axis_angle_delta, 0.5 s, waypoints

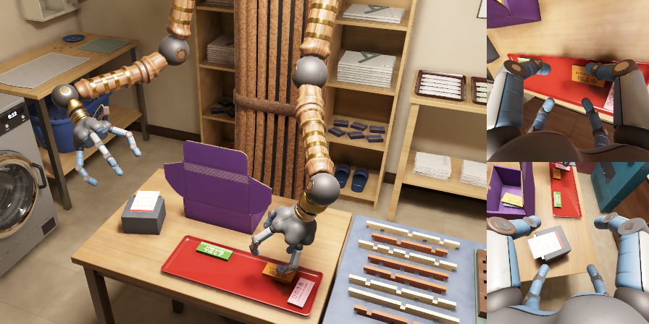R 592 -310 223, 24 74 -63, 76 -54 -35, 139, tips 0 -79 179, 78 0 179, 0 79 179, -79 0 179. L 628 241 95, -2 -44 -90, -68 66 -31, 95, tips 0 58 179, 57 0 179, 0 -57 179, -58 0 179. Base. Camera 1562 538 1026, -78 -32 -54, -38 92 0

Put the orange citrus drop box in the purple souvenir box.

right position: -0.1 0.0 0.0; gripper: 13.9; thumb: 0.0 0.0 0.0; index: 0.0 0.0 0.0; middle: 0.0 0.1 0.0; ring: -0.1 0.0 0.0
left position: 0.8 -0.2 -0.1; rotation: 0.89 -0.27 0.37 0.9; gripper: 9.6; thumb: 0.0 0.0 0.0; index: 0.0 0.0 0.0; middle: 0.0 0.0 0.0; ring: 0.0 0.0 0.0
base: 0.0 0.0 0.0
